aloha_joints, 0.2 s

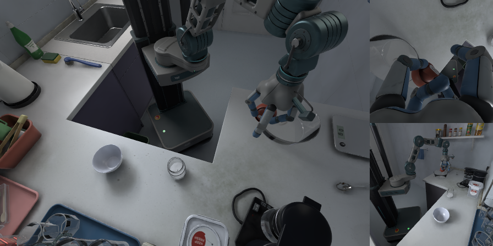R joints -26 18 20 84 9 76 147, 617 106 988, 1 -4 -100, -85 -52 2, 33, tips 0 -24 157, 70 0 157, 0 28 157, 23 0 98. Torso joints 537. Camera 786 -218 1450, -50 17 -85, 44 90 -8
[-0.452, 0.314, 0.345, 1.473, 0.165, 1.320, 2.568, 0.21, 0.000, -0.024, 0.157, 0.070, 0.000, 0.157, 0.000, 0.028, 0.157, 0.023, 0.000, 0.098, 0.537]

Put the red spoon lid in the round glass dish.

[-0.477, 0.277, 0.490, 1.282, 0.010, 1.374, 2.721, 0.11, 0.000, -0.011, 0.151, 0.070, 0.000, 0.157, 0.000, 0.011, 0.149, 0.023, 0.000, 0.098, 0.537]
